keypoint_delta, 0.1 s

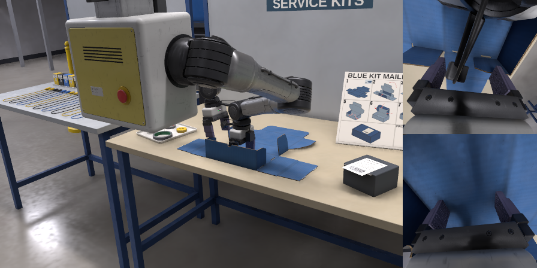R 120 602 1455, 0 100 0, 65 0 76, 94. L 30 531 1527, 10 99 -10, -65 -1 -76, 91. Base. Camera 1416, -2 33 94, 100 7 0

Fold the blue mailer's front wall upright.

R495489492511500513488500488 L498505499504501505498499498 B500500500
